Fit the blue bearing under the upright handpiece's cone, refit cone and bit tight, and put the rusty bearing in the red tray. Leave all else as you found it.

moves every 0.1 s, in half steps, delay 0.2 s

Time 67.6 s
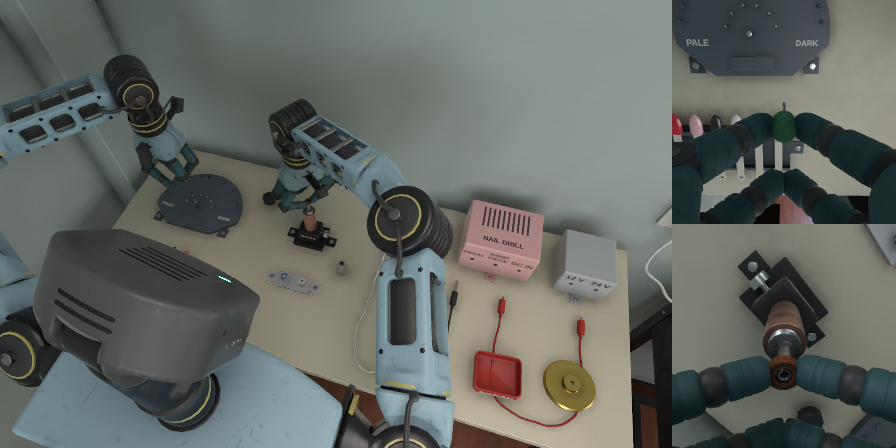C556 R477699394500600501416500446008t519488607i519512608m481505607r481496607e520631330 L417675391500600500595500469008t519512630i519488631m481494630r481506630e356623345

R500494496500482500500t500514488i500478474m500479477r500521476
R498492492500464500500t500512491i500480478m500481481r500519480
R495492489498430501500t500511493i500481481m500483484r500517483
R492492484498402501500t500510493i500482482m500484485r500516484
R493492481500382500500t500510493i500483484m500485486r500515486
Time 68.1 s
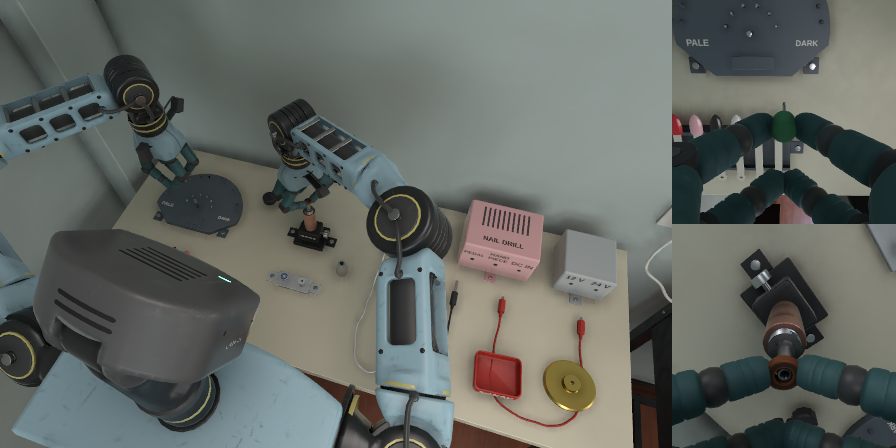C556 R477698393500600501425500434008t519488608i519512608m481505607r481496608e520631330 L417675391500600500595500469008t519512630i519488631m481494630r481506630e357623345

R494492479500374500500t500509494i500484485m500485487r500515487
R497492477500372500500i500485485m500486487r500514487
R502490477499370498500i500485486m500486488
R504490478500370500500r500514487
R507490478500370500500r500514488
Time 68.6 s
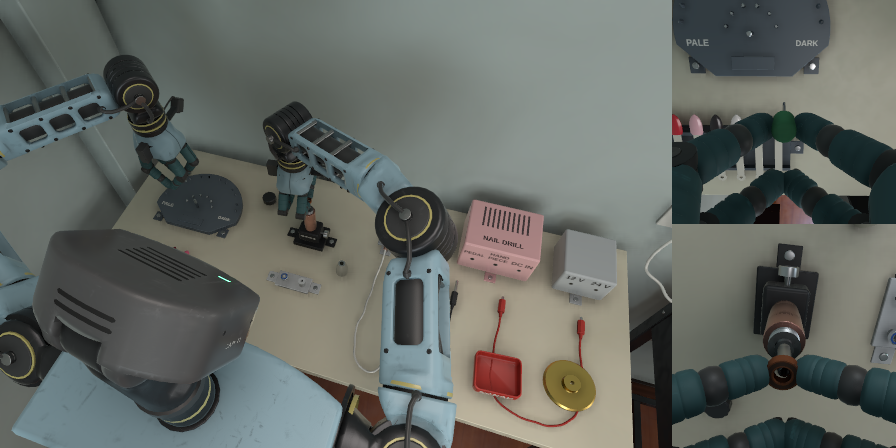C556 R475698390500600500499500400009t519487609i519512608m481505608r481495608e523632330 L417675391500600500595500469008t519512630i519488631m481494630r481506630e357623345

R511490478500370500500t500509494i500486487
R512490480500376500500m500487488e519500497
R510492484499410498500t500509493e512498496
R506498490500448500500e504500500
Ri500488491m500487489r500513488
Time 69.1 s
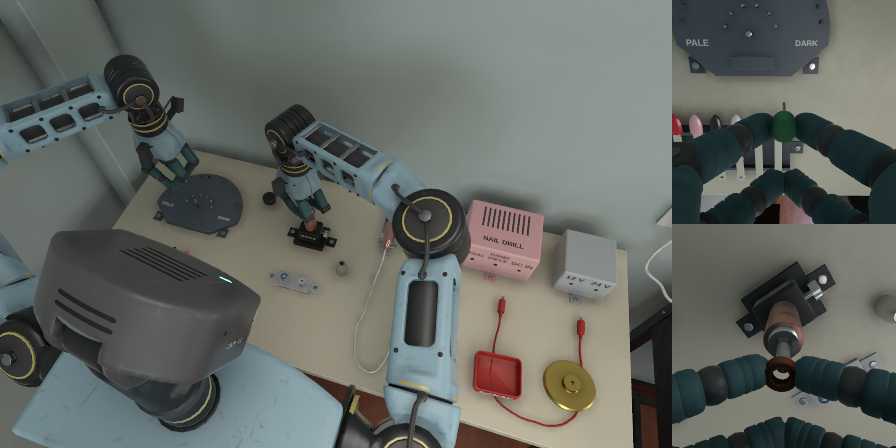C556 R477696386500600500574500433008t519487609i519511606m481505608r481495608e528632329 L418675391500600500595500469008t519512630i519488631m481494630r481506630e357623345

hold
hold
hold
R513490486t500509493i500491494m500489490r500512490
R529484474t500508494i500492496m500490492r500510492
R560484449500498500500t500507495i500493497m500491493
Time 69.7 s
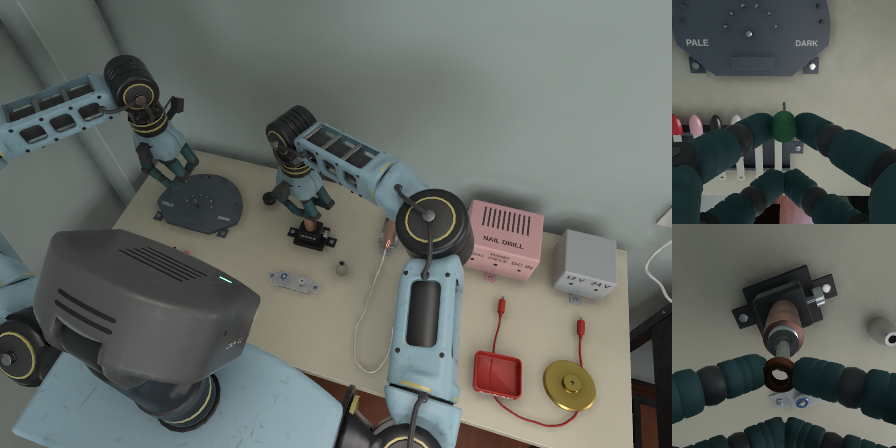C556 R477696386500600500580500440008t519486609i519511606m481505608r481495608e529632329 L417675391500600500595500469008t519512630i519488631m481494630r481506630e357623345

R586490427500494500500t500506496i500493496r500509493
R610494408500490500500m500492494r500508494
R623498397499486498500t500505496
R627498392497484499500i500493495
R629498392497484499500e618496397
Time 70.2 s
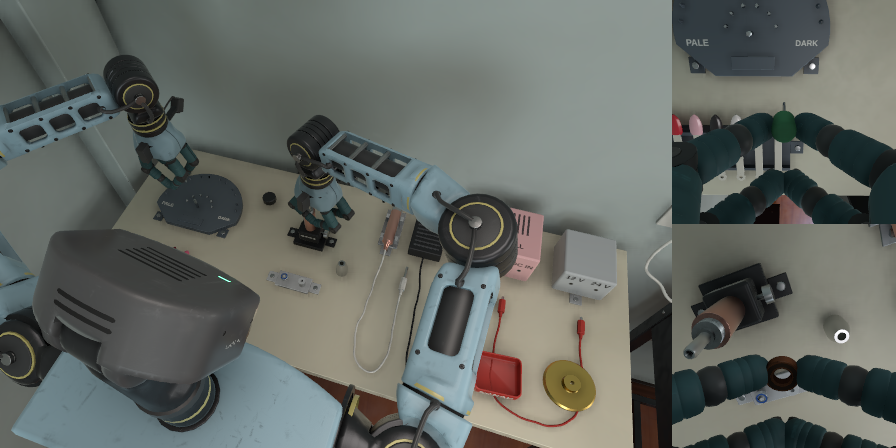C556 R492694374500600501582501443009t519487609i519512608m481506608r481495609e549628319 L418675391500600500595500469008t519512630i519488631m481494630r481506630e356623345

R629498392497484499500t500505497m500493495r500507494e612502385
R631500391497482499500e604510373
R631500391497480499500e594520362
R631500391497480499500i500493496e582532353
R631500391497480499500e568544344 Lt499492497i501514494
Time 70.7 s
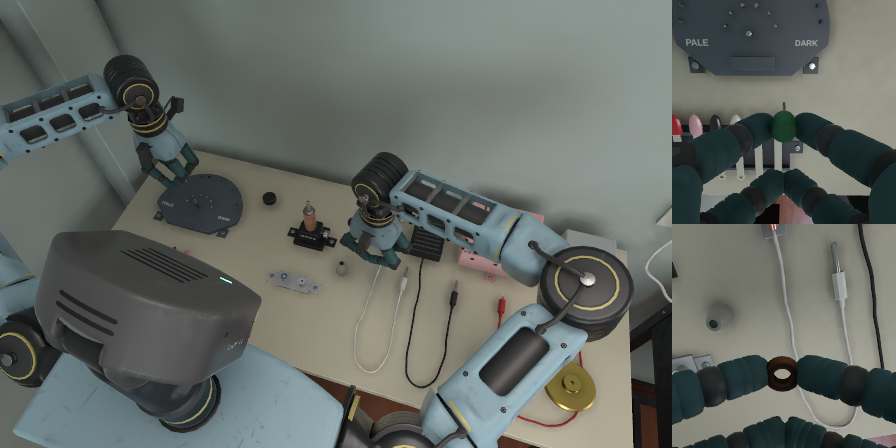C556 R517694354500600501588501453010t519487609i519512608m481506608r481495609e572628296 L418675391500600500595500469008t519512630i519488631m481494630r481506630e356623345

R628500390497482499500e552554339 Li501514494
R629502392497482499500e535566336 Li501514494
R628504390497482499500e516574337 Li501514494
R627514392496482497500 Li501514494
R624528396496482497500 Li501514494
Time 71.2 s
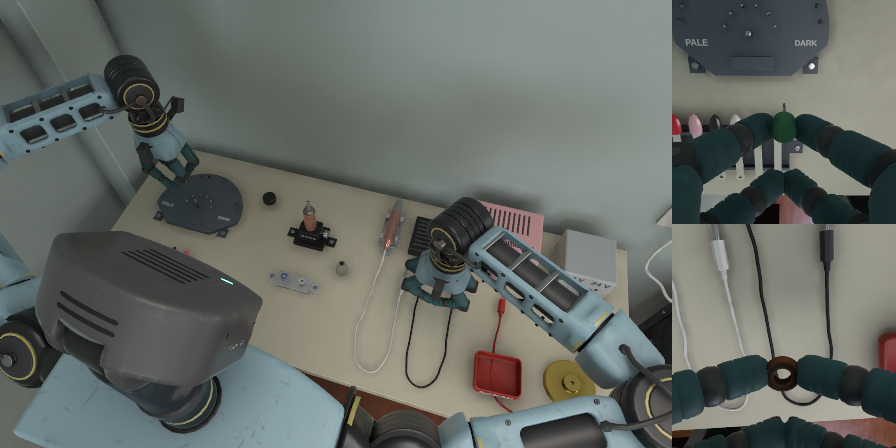C556 R543694333499600501593501464010t519487609i519512608m481506608r481495609e583639263 L418675391500600500595500469008t518512630i519488631m481494630r481506630e357623345

R608560409496484497500 Li501514494
R587586424496486497500e468564402 Li501514494
R557596449498490496500e475540438
R530588471499494498500e485522471
R512560487
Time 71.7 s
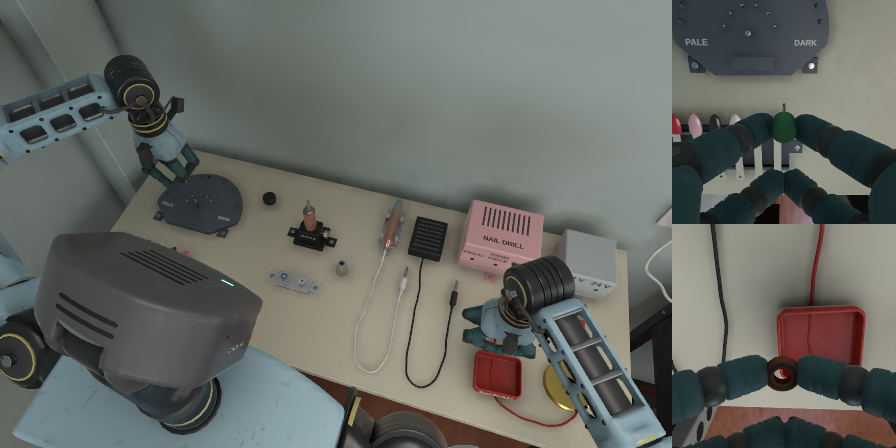C556 R565704315499600500597501475010t519487609i519512608m481506608r481495609e578653238 L418675391500600500595500469008t518512630i519488631m481494630r481506630e357623345

R504532494
hold
hold
hold
hold
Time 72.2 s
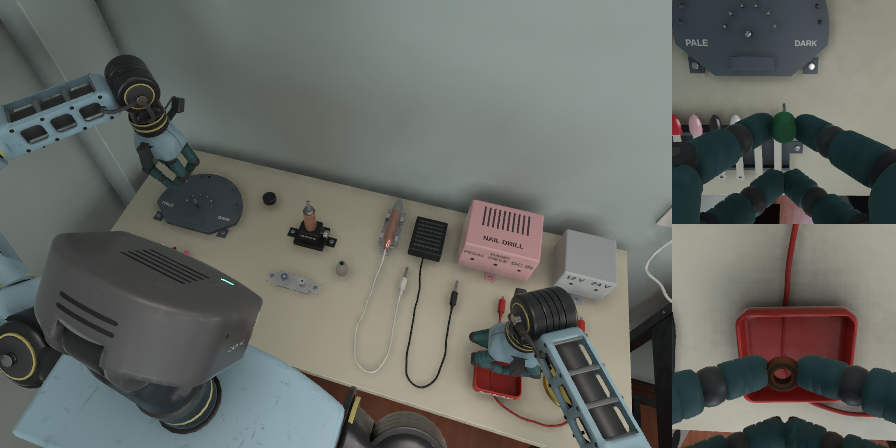C556 R568714312500600500597500477010t519487609i519512608m481506608r481495609e578654237 L418675391500600500595500469008t518512630i519488631m481494630r481506630e357623345

R504520494
R507544487
R509562487
R507568487
R504558491
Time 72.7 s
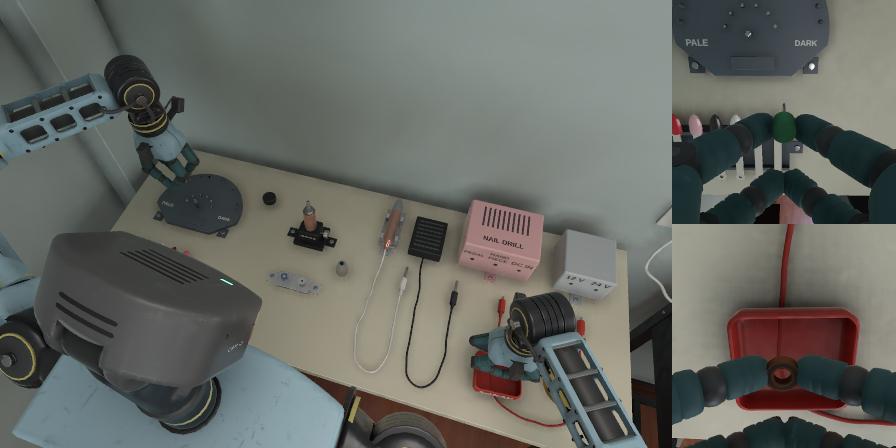C556 R569719311499600500597500477010t519487609i519512608m481506608r481495609e577654236 L418675391500600500595500469008t518512630i519488631m481494630r481506630e357623345

R502544495e505488511
R501526497
hold
hold
hold
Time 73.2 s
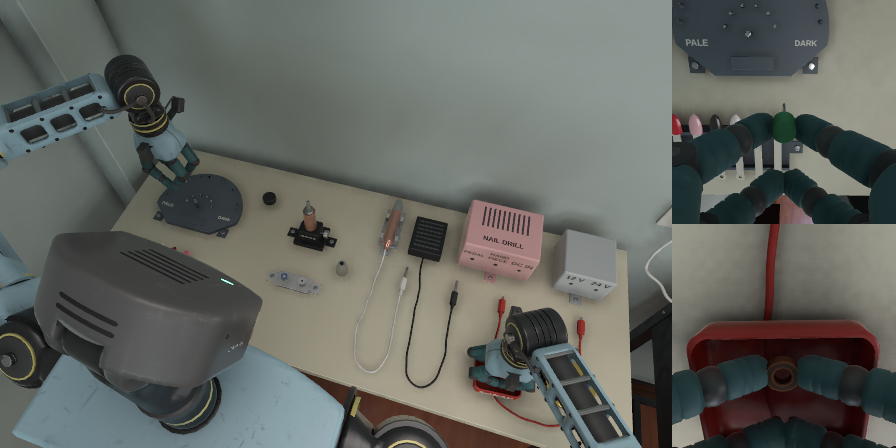C556 R569728310500600500597500477010t519487609i519512608m481506608r481495609e578653237 L418675391500600500595500469008t518512630i519488631m481494630r481506630e357623345

hold
R499494498
hold
hold
hold
hold
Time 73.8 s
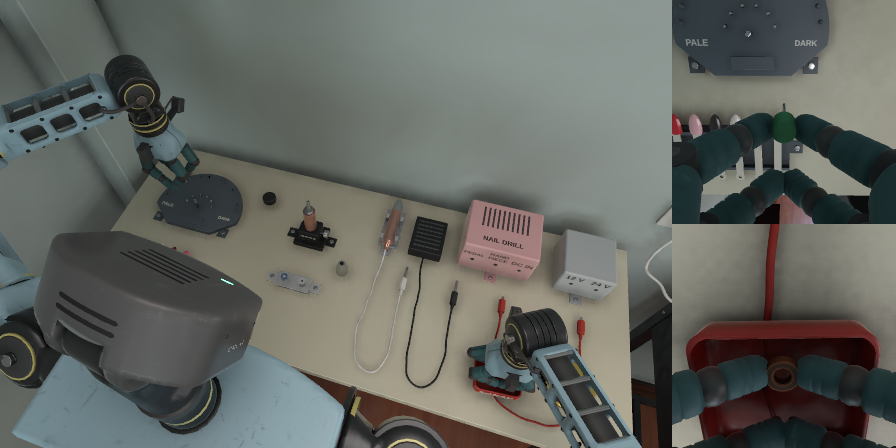C556 R569727310500600500597500477010t519487609i519512608m481506608r481495609e578653237 L418675391500600500595500469008t518512630i519488631m481494630r481506630e357623345

R499504498t500503498i500496497m500495496r500505496
Rt500501499i500499499m500499499r500501499
Rt500498500i500502500m500502500r500498500
Rt500496500i500503500m500505500r500495500
Rt500493500i500506500m500510500r500491500
Rt500493500i500508500m500512500r500487500
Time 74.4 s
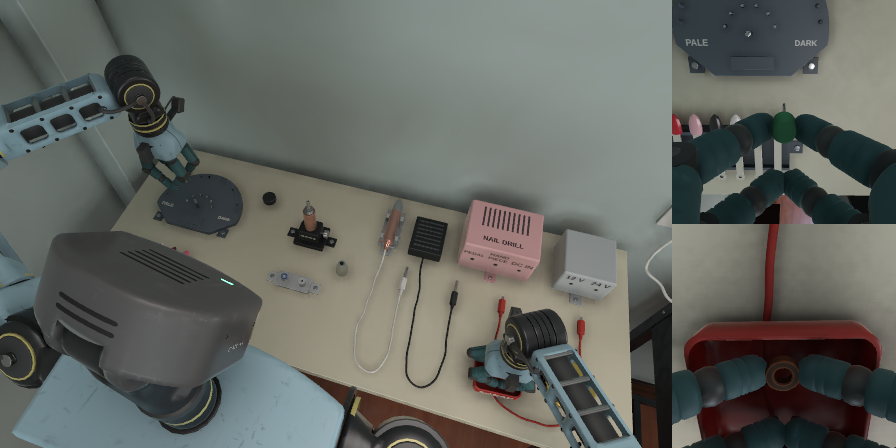C556 R569728310500600500597500477014t519484609i519515609m481508609r481492609e578653237 L418675391500600500595500469008t518512630i519488631m481494630r481506630e357623345

Rt500498500i500504500r500490500
hold
Rm500502500r500498500
hold
hold
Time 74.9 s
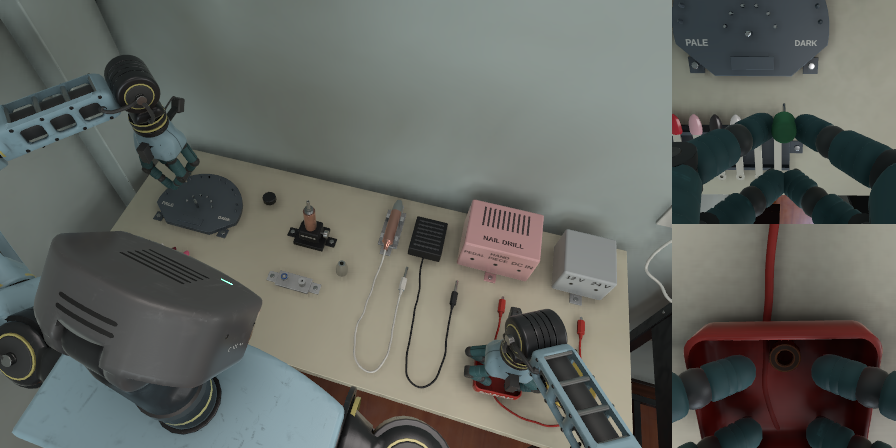C556 R569728310500600500597500477024t519480609i519520609m481520609r481480609e578653237 L418675391500600500595500469008t518512630i519488631m481494630r481506630e357623345

hold
hold
R497498499
hold
hold
R498500501
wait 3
R499474498
R496444497
R495406498500502500500
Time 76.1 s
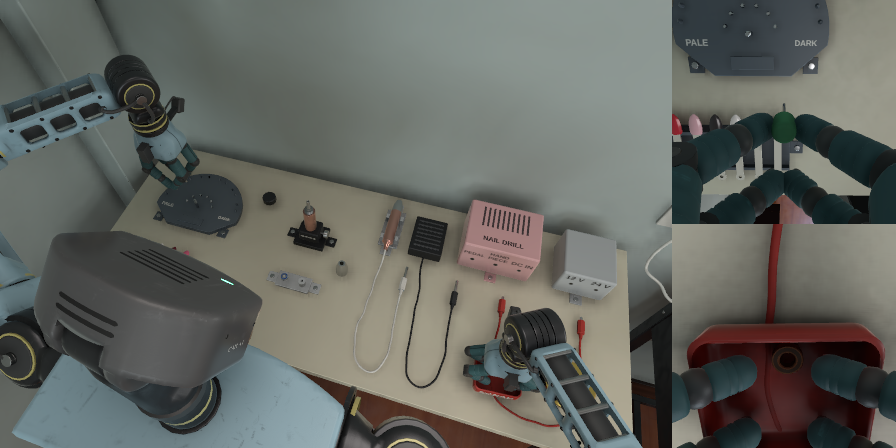C556 R569728311500600500597500477024t519480609i519520609m481520609r481480609e578653237 L418675391500600500595500469008t518512630i519488631m481494630r481506630e357623345

R486384503500506500500
R452396520500508500500
R413428540499510498500
R381460556497512499500
R364482563498512501500
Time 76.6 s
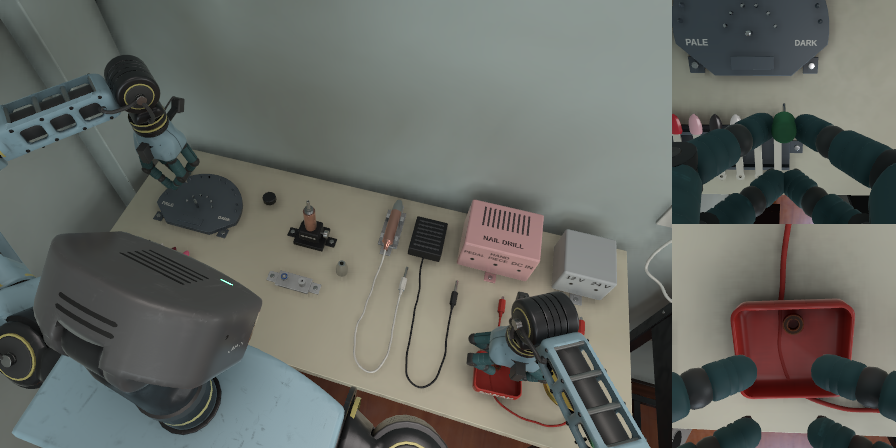C556 R565710312500600501597500474024t519480609i519520609m481520609r481480609e579651238 L418675391500600500595500469008t518512630i519488631m481494630r481506630e357623345

R356494565499512503500e523446650
R353498564501514502500
R355498563501514502500 L498498496
R355498563501514502500
R353500564501514502500
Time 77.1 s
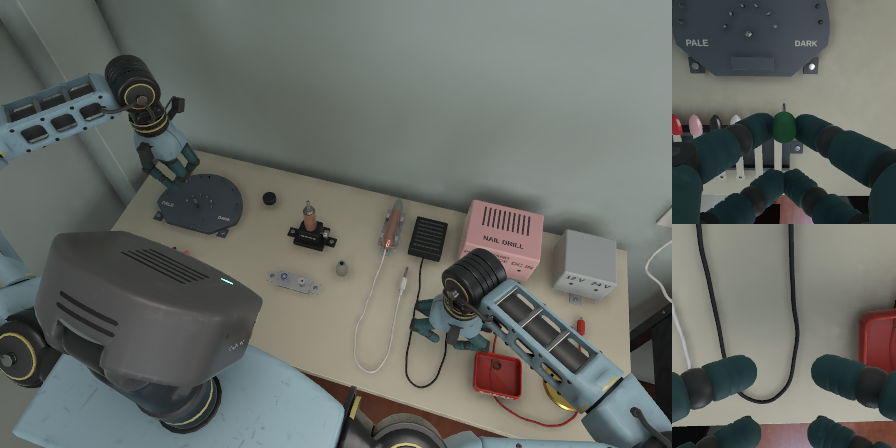C556 R538707325501600499594499466024t519480609i519520609m481520609r481480609e583641268 L418675391500600500595500469008t518512630i519488631m481494630r481506630e357623345

R351500565501514502500
R351500565501514502500e418474661
R351500565502514504500e405480647
R351500565502514504500
R351500565502514504500
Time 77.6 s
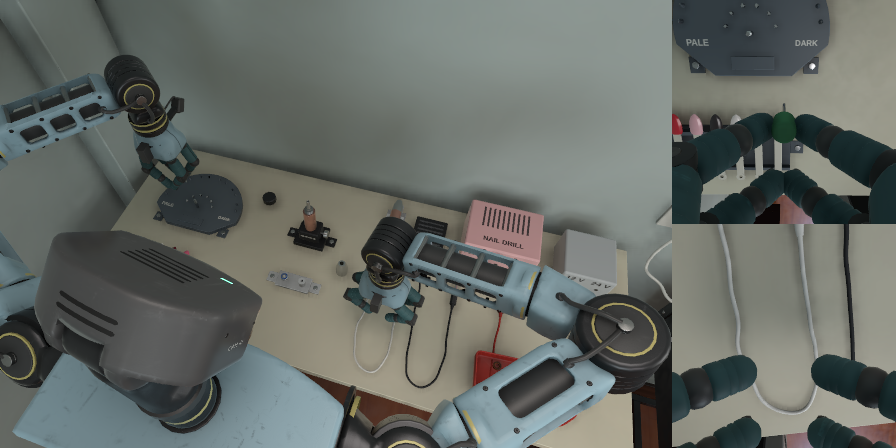C556 R510707339501600499590498457024t519480609i519520609m481520609r481480609e570634302 L418675391500600500595500469008t518512630i519488631m481494630r481506630e357623345

R351500565504514503500
R352500567504514503500
R354504566504512503500
R361514562501512502500
R391544547501512502500
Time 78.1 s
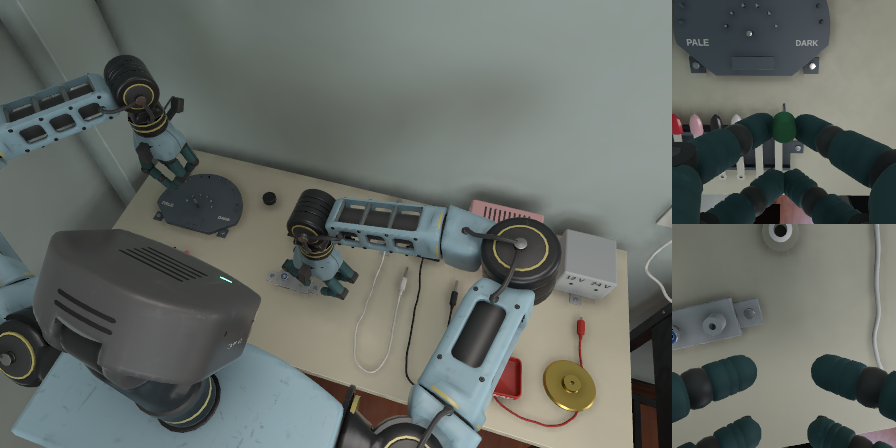C556 R481707352501600499586499449024t519480609i519520609m481520609r481480609e546635324 L417675391500600500595500469008t518512630i519488631m481494630r481506630e356623345

R428576530503510501500
R464582514504506503500
R485570505504504503500
R496544502
hold
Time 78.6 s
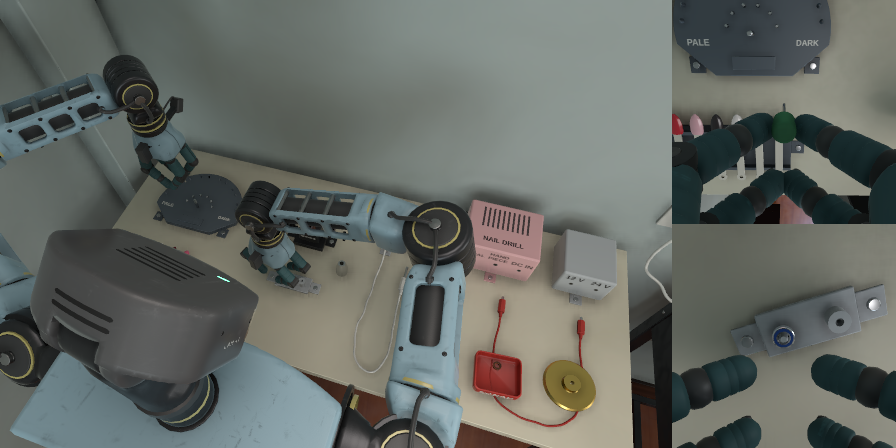C556 R464717360501600499582499443024t519480609i519520609m481520609r481480609e530642330 L417675391500600500595500469008t518512630i519488631m481494630r481506630e357623345

hold
hold
R501500497 Li499514494
Li499514494
Li499514494
Li499514494
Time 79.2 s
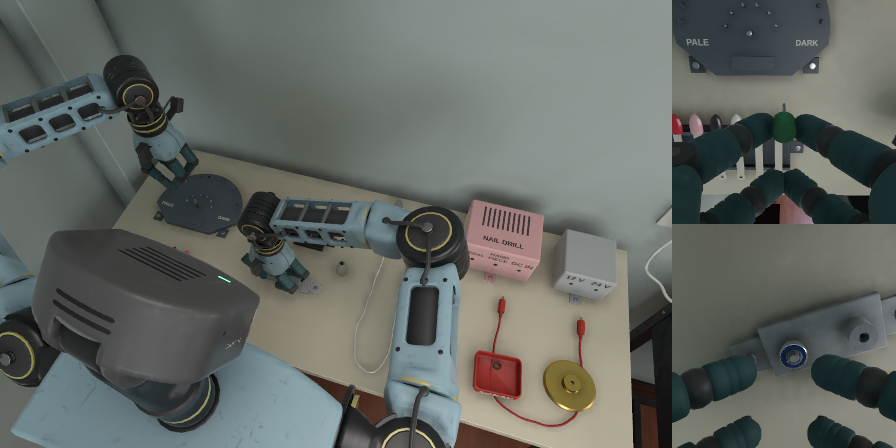C556 R463722360500600500582500443024t519480609i519520609m481520609r481480609e530644330 L417675391500600500595500469008t518512630i519488631m481494630r481506630e356623345

R503498496 Li499514494
Li499514494
Li498514494
Li498514494
Li498514494
R502500499 Li498514494
Li498514494
R502506495 Li498514494
R502518486 Li498514494
R501526484 Li498514494
R502526486 Li498514494
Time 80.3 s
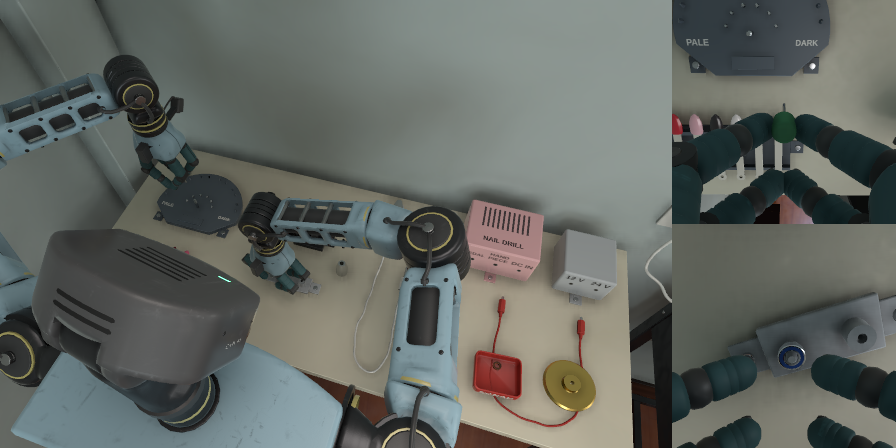C556 R463722360500600500582500443024t519480609i519520609m481520609r481480609e530644330 L417675391500600500595500469008t518512630i519488631m481494630r481506630e356623345

R503520492 Li498514494
Lt501493497i498514494
R501506497 Li498514494
Li498514494
Li498514494
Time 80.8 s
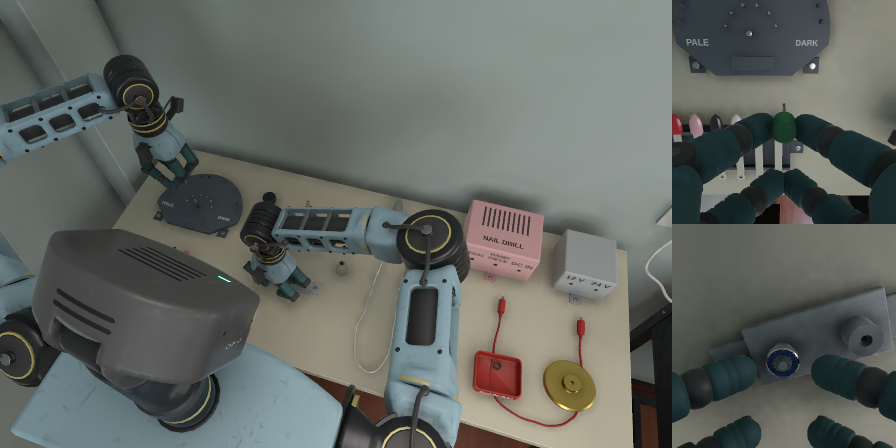C556 R464726359500600500582500443024t519480609i519520609m481520609r481480609e530646330 L417675391500600500595500469008t519512630i519488631m481494630r481506630e356623345

Li498514494
Rt500505500i500496500m500495500r500505500 Li498514494
Li498514494
Rt500505500i500496500m500495500r500505500 Li498514494
Rt500505500i500496500m500495500r500505500 Li498514494
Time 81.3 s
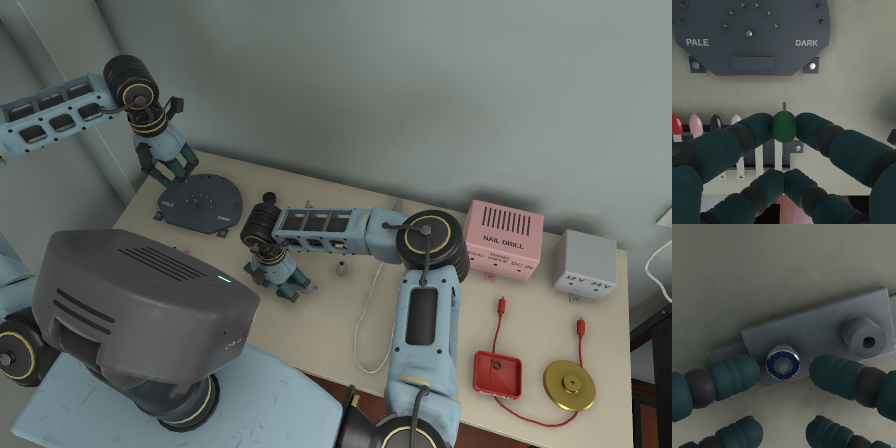C556 R463727358500600500582500443018t519484609i519518609m481517609r481483609e530646330 L417675391500600500595500469008t519512630i519488631m481494630r481506630e356623345

Rt500505500i500496500m500495500r500505500 Li498514494
Rt500505500i500496500m500495500r500505500 Li498514494
Rt500500501i500496500m500495500r500505500 Li499514494
Rt500499500i500498501m500495500r500505500 Li499514494
Ri500501500m500495500r500505500 Li499514494
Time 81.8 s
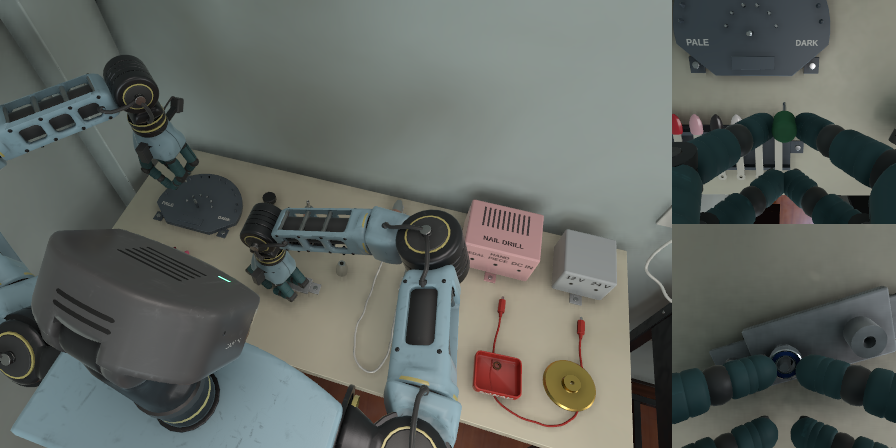C556 R463727359500600500582500443007t519489609i519513609m481510609r481490609e530646330 L417675391500600500595500469008t519512630i519488631m481494630r481506630e356623345

Rt500501499i500500499m500500499r500501499
Rt500503499i500497498m500498498r500502498
hold
hold
Rt500502499
Ri500497499
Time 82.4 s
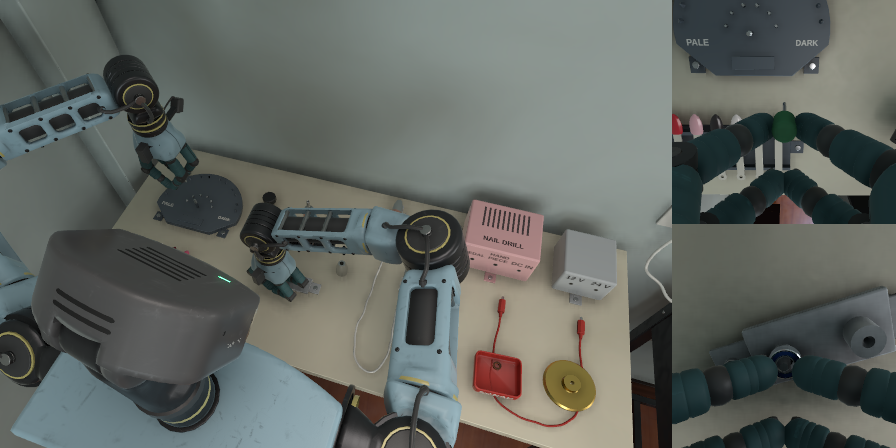C556 R463727358500600500582500443005t519490608i519511608m481507608r481493608e530646330 L417675391500600500595500469008t519512630i519488631m481494630r481506630e356623345

hold
hold
R502490499e500492500
R501478497500498500500e499482498
R503452496500490500500
R504430495500476500500
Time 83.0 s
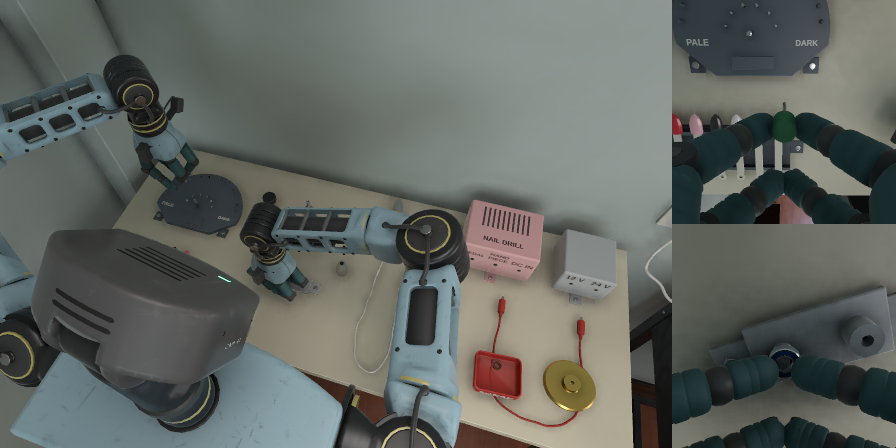C556 R463725359500600500582500443005t519490608i519511608m481507608r481493608e530645330 L417675391500600500595500469008t519512630i519488631m481494630r481506630e356623345

R511404495500440500500
R517390494500402500500
R522386495500374500500
R525388501500362500500
R528394511500356500500
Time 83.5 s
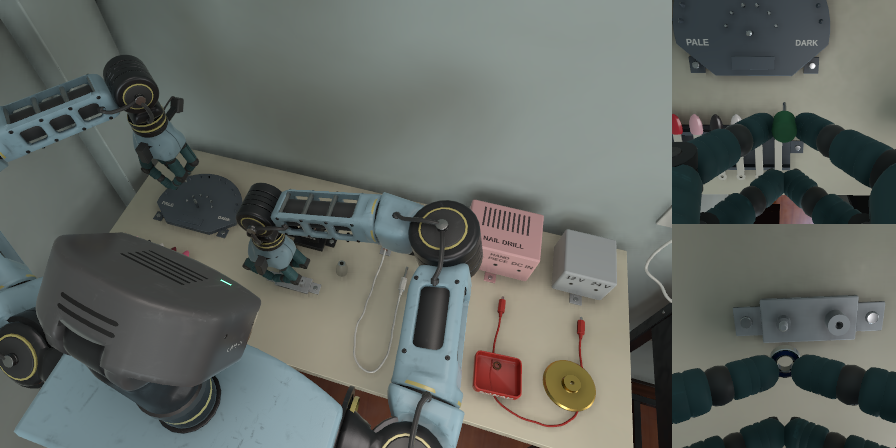C556 R465708358500600500599500484005t519490608i519511608m481507608r481493608e535637328 L417675391500600500595500469008t519512630i519488631m481494630r481506630e357624345

R532400524499356498500
R539414545499354498500e511482495
R545430567499354498500
R552454588500354500500
R555476602500356500500
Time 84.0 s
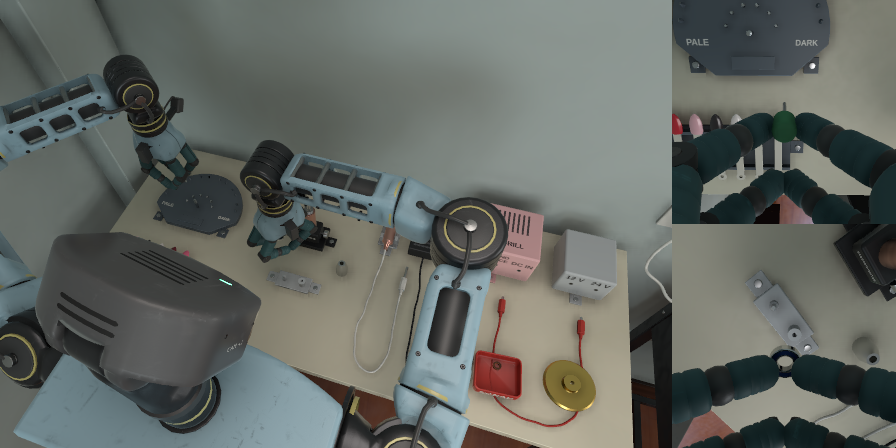C556 R472688365500600500567500574005t519490608i519511608m481507608r481493608e538632326 L417675391500600500595500469008t519512630i519488631m481494630r481506630e356623345

R556492615500356500500
R554502619502364499500
R545514596502400499500
R532520567502440499500
R519518533
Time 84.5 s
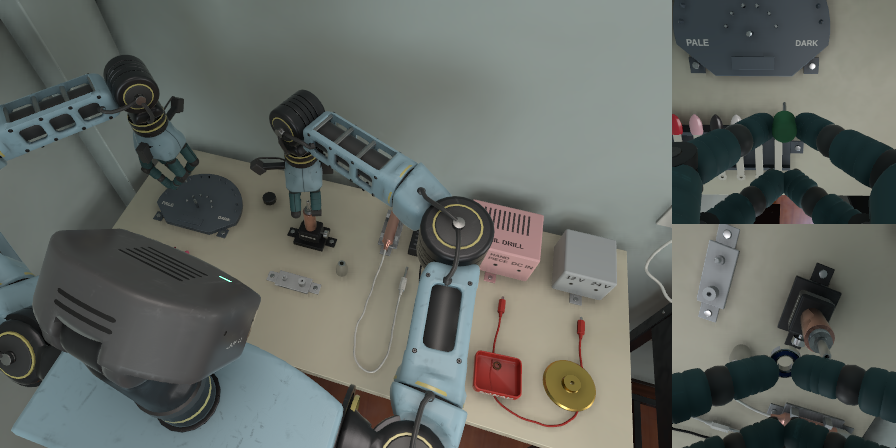C556 R482686386500600499480501598005t519490608i519511608m481507608r481493608e533636329 L417675391500600500595500469008t519512630i519488631m481494630r481506630e356623345

hold
hold
hold
R502500499
R502500499502500499500
hold
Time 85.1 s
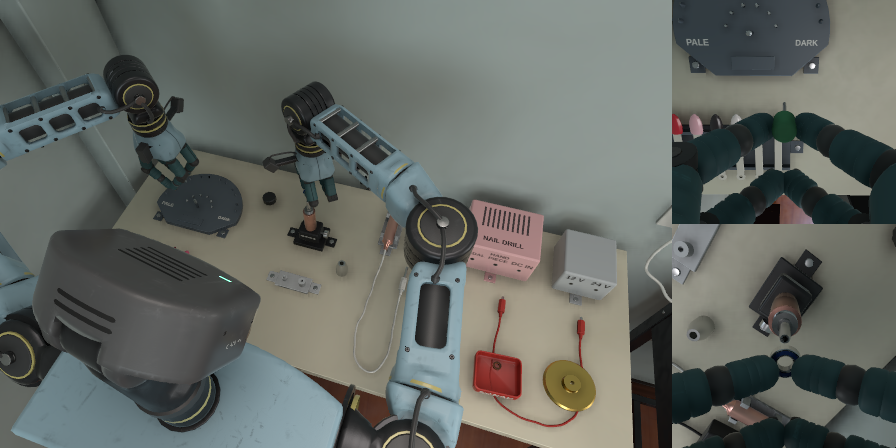C556 R485689391500600499469501595005t519490608i519511608m481507608r481493608e530637330 L417675391500600500595500469008t519512630i519488631m481494630r481506630e356623345

R500504496
R500514496
R500520496
R500522496t500501500i500496497
R501520497
R503514496
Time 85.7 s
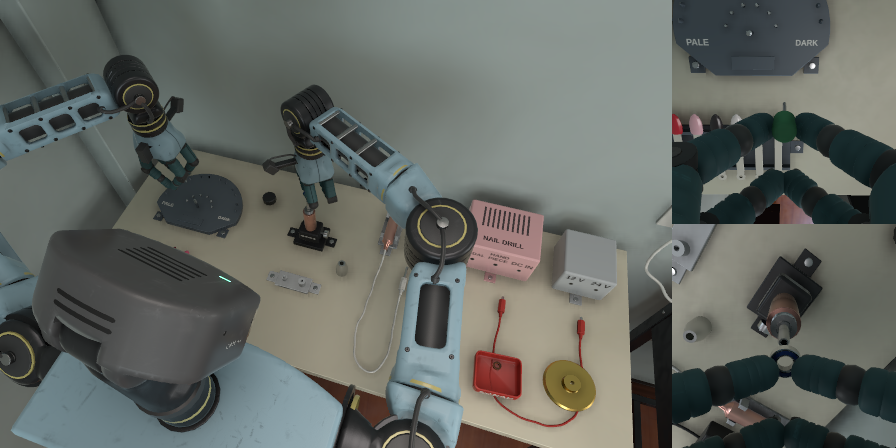C556 R484691391501600500469500595005t519490608i519511608m481507608r481493608e531639330 L417675391500600500595500469008t519512630i519488631m481494630r481506630e356623345

R503508496
hold
Lt499492497i501514494
Li501514494
Li501514494
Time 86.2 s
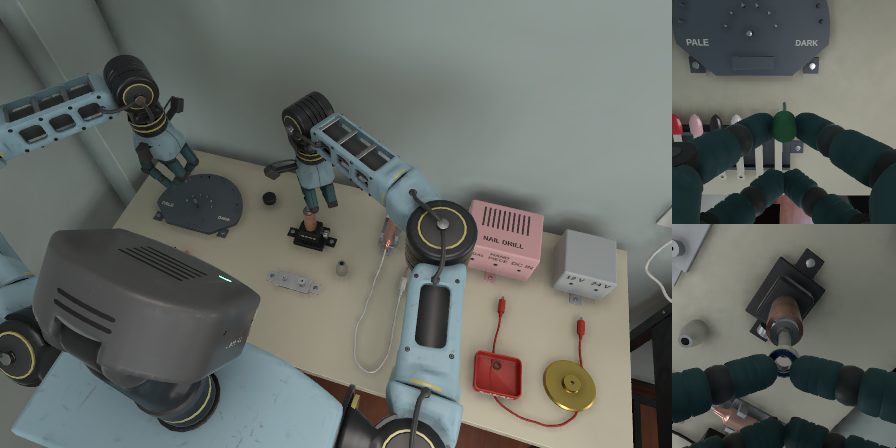C556 R484693391501600500469500595005t519489609i519510608m481507608r481493608e531639330 L417675391500600500595500469008t519512630i519488631m481494630r481506630e356623345

Li501514494
R501500497t500503498i500498499 Li501514494
R501502497 Li501514494
R501506497 Li501514494
R501508497 Li501514494
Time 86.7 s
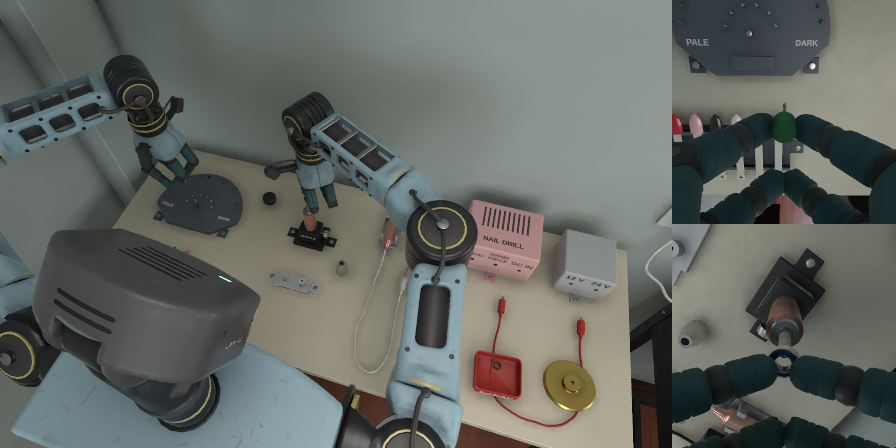C556 R484694391501600500469500595005t519490609i519511608m481507608r481493608e531640330 L417675391500600500595500469008t518512630i519488631m481494630r481506630e356623345

R500508496501508502500
R501506488501548502500
R502504481500594500500
R502502477500630500500
R496502475500648500500
